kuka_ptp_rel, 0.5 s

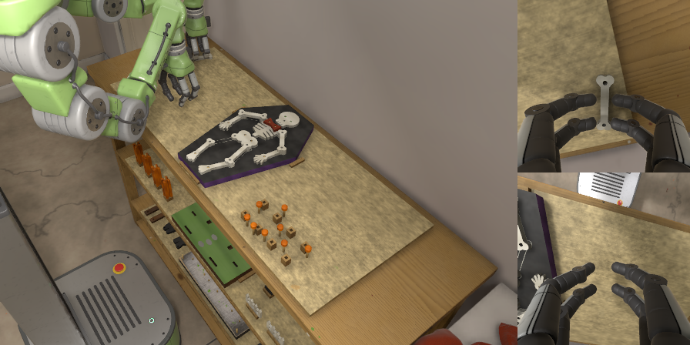R joints -36 14 21 82 111 158 42, 452 68 89, 0 0 -100, -26 96 0, 23, tips 18 -20 147, 18 19 146, -18 19 147, -18 -19 147. L joints 11 46 7 34 147 105 28, 654 309 27, 0 0 -100, 30 95 0, 19, tips 19 18 131, 18 -17 131, -18 -17 131, -18 18 131. Torso joints 783. Base. Camera -20 -911 893, 42 55 -72, 80 -60 2

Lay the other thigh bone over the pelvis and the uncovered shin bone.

R: PTP_REL {A1 -0.01, A2 -0.06, A3 0.05, A4 0.03, A5 -0.04, A6 0.04, A7 -0.03}
R: GRIP(22.8)
L: PTP_REL {A1 0.00, A2 2.18, A3 -2.85, A4 -2.08, A5 1.73, A6 -3.76, A7 1.73}
L: GRIP(6.6)
L: SET_thumb({thumb_x 0.0, thumb_y -5.6, thumb_z -0.2})
L: SET_index({index_x 0.0, index_y 7.0, index_z -0.3})
L: SET_middle({middle_x 0.0, middle_y 7.0, middle_z -0.3})
L: SET_ring({ring_x 0.0, ring_y -6.6, ring_z -0.1})
